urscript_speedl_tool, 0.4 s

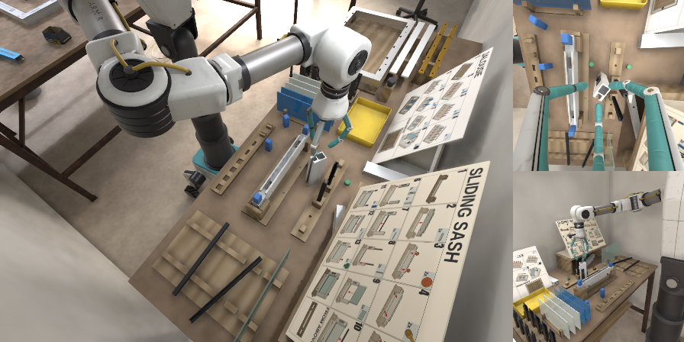R 143 591 427, 0 100 0, 49 0 -87, 48, tips 0 -31 200, 26 15 199, -26 15 199. Base. Camera 1590, -6 86 51, 100 7 0

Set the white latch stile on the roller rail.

speedl(in_tool([-0.008, 0.023, 0.036, -0.01, -0.01, 0.06]), a=5)
rq_move(185)
set_thumb([0.000, 0.000, 0.000])
set_index([0.000, 0.000, 0.000])
set_middle([0.000, 0.000, 0.000])
set_base([0.000, 0.000, 0.000])
